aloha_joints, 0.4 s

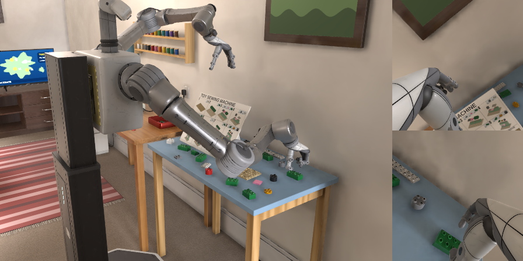R joints 31 39 -32 85 29 -62 35, 734 -348 43, 0 0 -100, 100 -2 0, 28, tips 15 20 122, 17 82 123, 7 47 80, -11 43 71. L joints 110 51 -79 95 -99 80 -110, 621 43 455, 0 0 -100, -100 0 0, 104, tips 9 10 133, 25 -112 135, 6 -113 135, -11 -113 131. Torso joints 716. Base. Camera -429 -1302 687, 53 79 -31, 83 -56 -1
[1.912, 0.892, -1.386, 1.662, -1.720, 1.388, -1.926, 1.00, 0.009, 0.010, 0.133, 0.025, -0.112, 0.135, 0.006, -0.113, 0.135, -0.011, -0.113, 0.131, 0.547, 0.684, -0.552, 1.478, 0.499, -1.076, 0.607, 0.27, 0.015, 0.020, 0.122, 0.017, 0.082, 0.123, 0.007, 0.047, 0.080, -0.011, 0.043, 0.071, 0.716, 0.000, 0.000, 0.000]

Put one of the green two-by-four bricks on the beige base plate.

[1.912, 0.892, -1.386, 1.661, -1.720, 1.388, -1.926, 1.00, 0.009, 0.010, 0.133, 0.025, -0.112, 0.135, 0.006, -0.113, 0.135, -0.011, -0.113, 0.131, 0.535, 0.655, -0.563, 1.419, 0.471, -1.023, 0.607, 0.27, 0.015, 0.020, 0.122, 0.017, 0.082, 0.123, 0.007, 0.047, 0.080, -0.010, 0.043, 0.071, 0.716, 0.000, 0.000, 0.000]
